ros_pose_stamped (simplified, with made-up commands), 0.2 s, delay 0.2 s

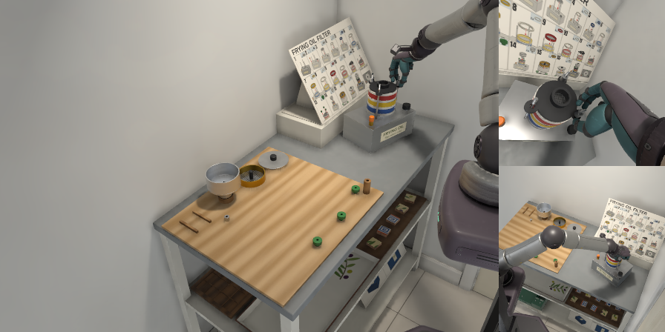R 356 -614 1089, 4 -5 -100, 62 -79 6, 26, tips 15 26 124, 24 67 125, 6 67 125, -10 41 65, -21 40 59. Base. Camera 198 854 1769, 39 -71 -59, -90 -42 -8
pose: {position: {x: 0.3556, y: -0.6145, z: 1.0885}, orientation: {x: 0.945, y: 0.326, z: 0.011, w: 0.029}}
gripper: {position: 0.0263}
thumb: {thumb_x: 0.0151, thumb_y: 0.0260, thumb_z: 0.1241}
index: {index_x: 0.0242, index_y: 0.0673, index_z: 0.1254}
middle: {middle_x: 0.0063, middle_y: 0.0675, middle_z: 0.1251}
ring: {ring_x: -0.0100, ring_y: 0.0410, ring_z: 0.0653}
little: {little_x: -0.0212, little_y: 0.0396, little_z: 0.0586}
base: {forward: 0.0000, left: 0.0000, turn_left: 0.000}

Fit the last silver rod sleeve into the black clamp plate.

pose: {position: {x: 0.3567, y: -0.6051, z: 1.1262}, orientation: {x: 0.945, y: 0.326, z: 0.011, w: 0.029}}
gripper: {position: 0.0327}
thumb: {thumb_x: 0.0151, thumb_y: 0.0230, thumb_z: 0.1241}
index: {index_x: 0.0242, index_y: 0.0712, index_z: 0.1254}
middle: {middle_x: 0.0063, middle_y: 0.0705, middle_z: 0.1251}
ring: {ring_x: -0.0099, ring_y: 0.0399, ring_z: 0.0658}
little: {little_x: -0.0213, little_y: 0.0386, little_z: 0.0596}
base: {forward: 0.0000, left: 0.0001, turn_left: 0.000}
